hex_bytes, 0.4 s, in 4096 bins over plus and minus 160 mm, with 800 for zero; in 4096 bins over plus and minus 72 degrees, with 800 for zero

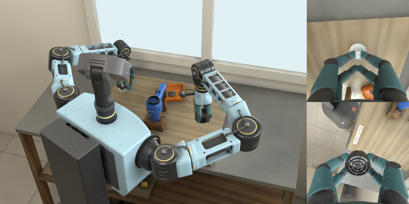R 132 1202 1290, 0 100 0, -7 0 100, 39, tips 19 -27 130, 19 28 131, -19 28 131, -19 -28 131. L -199 1362 1680, 1 100 1, 37 -1 93, 6, tips 19 11 130, 19 -11 130, -19 -6 128, -19 5 128. Base. Camera 1444, -3 66 75, 100 5 0

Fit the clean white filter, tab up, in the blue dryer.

800800800800800800CA08008008008008008008008008008008008004E15F2522800800800FFF800800800800800800800800800800800800800800800
